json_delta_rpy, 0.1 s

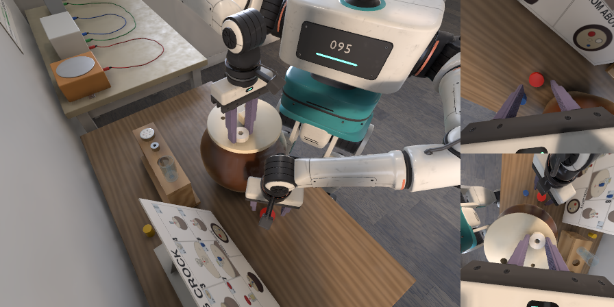R 375 -133 966, 1 0 -100, 92 -39 0, 41. L 433 -1 774, -17 -6 -98, 35 -94 0, 72. Base. Camera 748 75 1441, -51 -33 -80, -53 85 -1

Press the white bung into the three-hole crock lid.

{"right": {"grip": 0.44}}
